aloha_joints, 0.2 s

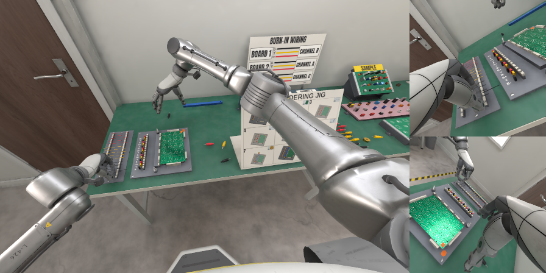R joints 79 17 -53 52 102 -80 -60, 723 56 149, -1 0 -100, -26 97 0, 104, tips 9 -10 133, 25 112 135, 7 113 135, -11 113 131. L joints -3 51 -25 136 12 -68 57, 495 306 31, 15 -12 -98, -99 -6 -15, 0, tips 19 -45 122, 20 -56 123, 7 -47 73, -11 -45 65. Torso joints 711. Base. Camera 132 -9 597, 66 -10 -75, -15 -99 0
[-0.049, 0.886, -0.428, 2.375, 0.211, -1.186, 0.987, 0.00, 0.019, -0.045, 0.122, 0.020, -0.056, 0.123, 0.007, -0.047, 0.073, -0.011, -0.045, 0.065, 1.385, 0.298, -0.917, 0.908, 1.772, -1.396, -1.043, 1.00, 0.009, -0.010, 0.133, 0.025, 0.112, 0.135, 0.007, 0.113, 0.135, -0.011, 0.113, 0.131, 0.711, 0.000, 0.000, 0.000]

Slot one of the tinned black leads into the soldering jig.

[0.088, 0.785, -0.558, 2.386, 0.151, -1.385, 1.046, 0.00, 0.020, -0.056, 0.118, 0.022, -0.048, 0.119, 0.007, -0.048, 0.073, -0.011, -0.044, 0.065, 1.385, 0.299, -0.917, 0.910, 1.772, -1.396, -1.042, 1.00, 0.009, -0.010, 0.133, 0.025, 0.112, 0.135, 0.007, 0.113, 0.135, -0.011, 0.113, 0.131, 0.710, 0.000, 0.000, 0.000]
